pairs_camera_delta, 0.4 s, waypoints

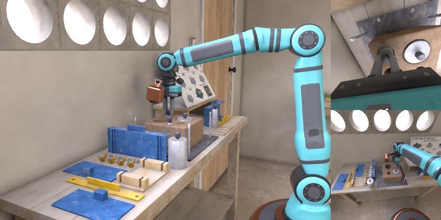R 15 9 1305, 1 98 20, 88 8 -46, 19. Camera 385, -1 -98 -20

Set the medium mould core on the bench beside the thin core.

position x=+2 y=-127 z=-23 rotation rx=+0.0 ry=+0.0 rz=+0.1 grip=-19
